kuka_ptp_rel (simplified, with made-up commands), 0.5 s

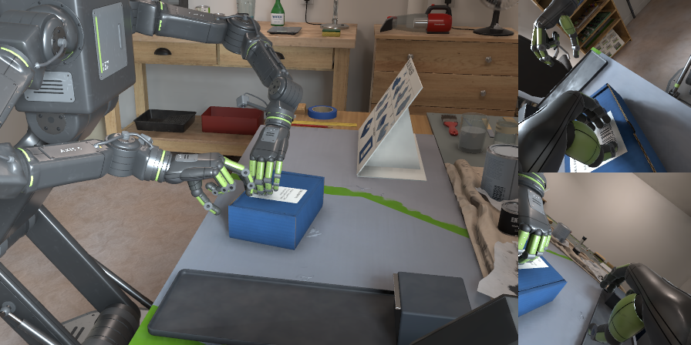R joints -4 68 -40 138 -31 -47 86, 395 -217 876, 56 11 -82, 81 16 57, 59, tips 15 10 124, 24 84 125, 6 84 125, -10 40 66, -22 39 59. L joints 78 25 -103 86 113 -47 -59, 429 1 811, 0 1 -100, 25 97 0, 30, tips 15 -24 124, 21 -69 125, 4 -69 125, -13 -70 121, -27 -72 109. Torso joints 410. Base. Camera 567 -1153 1324, -12 92 -38, 99 13 0

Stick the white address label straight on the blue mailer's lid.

R: PTP_REL {A1 -0.05, A2 -0.03, A3 -0.03, A4 0.13, A5 -0.08, A6 -0.14, A7 -0.08}
R: GRIP(59.4)
L: PTP_REL {A1 2.56, A2 4.26, A3 2.93, A4 1.91, A5 1.74, A6 -3.18, A7 0.80}
L: GRIP(38.8)
L: SET_thumb({thumb_x 0.1, thumb_y 4.4, thumb_z -0.5})
L: SET_index({index_x -0.1, index_y -5.9, index_z -0.1})
L: SET_middle({middle_x -0.1, middle_y -4.4, middle_z 0.0})
L: SET_ring({ring_x 0.0, ring_y -5.4, ring_z 0.1})
L: SET_little({little_x 0.1, little_y -4.7, little_z 0.0})
